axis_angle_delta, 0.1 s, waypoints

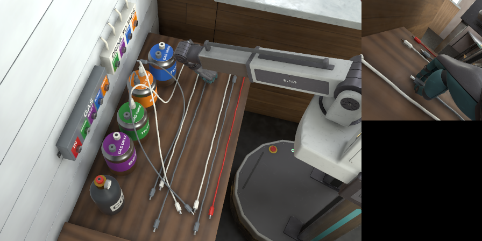R 591 -56 777, 7 -9 -99, -93 -38 -3, 15, tips 15 31 122, 24 62 123, 7 60 123, -8 32 78, -18 33 70. Base. Camera 168 864 2155, 26 -42 -87, -85 -53 0

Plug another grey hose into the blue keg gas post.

position: 0.1 0.0 -0.2; rotation: 0.60 -0.72 0.36 0.9; gripper: 0.0; thumb: 0.3 2.2 -0.9; index: -0.2 -1.1 -0.3; middle: -0.1 -1.0 -0.5; ring: 0.0 -0.1 -0.4; little: 0.2 -0.1 -0.4
base: 0.1 0.0 0.0
